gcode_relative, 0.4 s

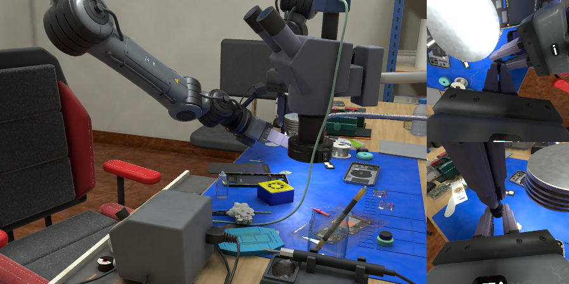R 380 135 824, 42 79 -45, 88 -47 0, 22. L 382 140 873, 0 0 -100, -95 -31 0, 8. Base. Camera 946 -873 1160, -59 76 -29, 79 62 2

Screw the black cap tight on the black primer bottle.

T1 G91 G1 X0.0 Y0.0 Z0.0 A0.0 B0.0 C0.0 S0.1
T2 G91 G1 X0.0 Y0.0 Z0.0 A0.0 B0.0 C0.0 S28.2
